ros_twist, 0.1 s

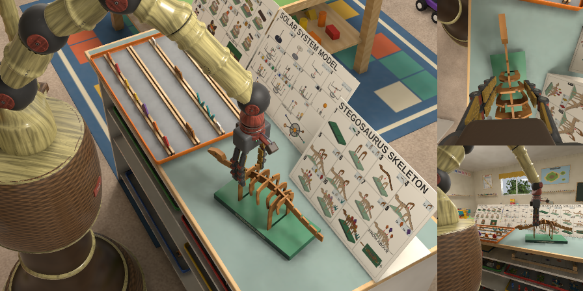R 644 43 145, -1 2 -100, 66 75 1, 66. Camera 743 -1068 1466, -11 67 -74, 99 16 -1

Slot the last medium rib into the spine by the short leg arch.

twist: {linear: {x: 0.000, y: -0.001, z: -0.010}, angular: {x: 0.00, y: 0.00, z: 0.00}}
gripper: {position: 0.056}
